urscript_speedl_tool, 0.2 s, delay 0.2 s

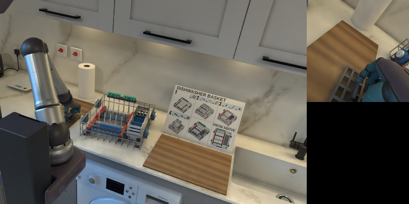R -391 867 1337, -10 99 3, 30 0 95, 25, tips 15 19 124, 15 74 125, 6 44 74, -10 40 66, -21 39 59. Base. Camera 900, 6 47 88, 99 -13 0

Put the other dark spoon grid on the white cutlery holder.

speedl(in_tool([0.000, 0.000, 0.000, 0.00, 0.00, 0.00]), a=5)
rq_move(217)
set_thumb([0.000, 0.005, 0.000])
set_index([0.000, -0.009, 0.000])
set_middle([0.000, 0.000, 0.000])
set_ring([0.000, 0.000, 0.000])
set_little([0.000, 0.000, 0.000])
set_base([0.000, 0.000, 0.00])
